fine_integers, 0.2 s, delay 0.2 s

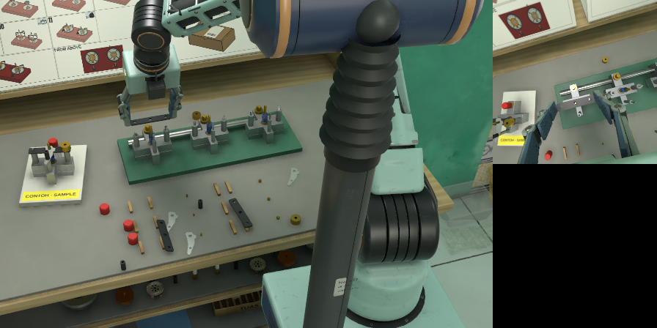R 547 278 132, 37 3 -93, 7 -100 0, 80. Camera -565 379 979, 72 -20 -66, -24 -97 2
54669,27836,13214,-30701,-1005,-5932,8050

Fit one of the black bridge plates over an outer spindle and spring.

54662,27925,12619,-30701,-1005,-5932,7499
